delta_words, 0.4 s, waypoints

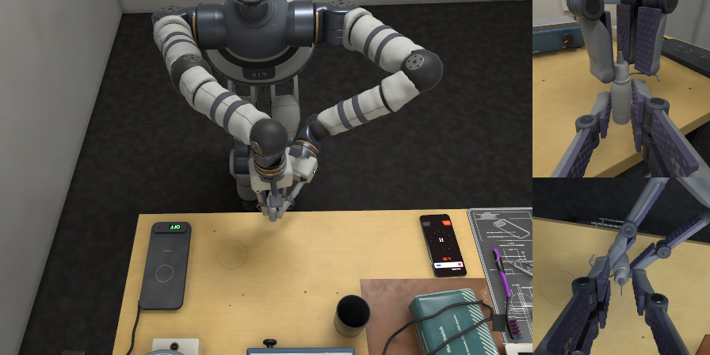R -21 837 491, -1 100 0, 99 1 14, 23. L -15 885 503, -47 25 -85, -87 1 49, 19. Camera 936, -3 83 55, 100 4 0

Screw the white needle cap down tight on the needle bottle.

R right 0 tipaway 0 close 13 L close 5
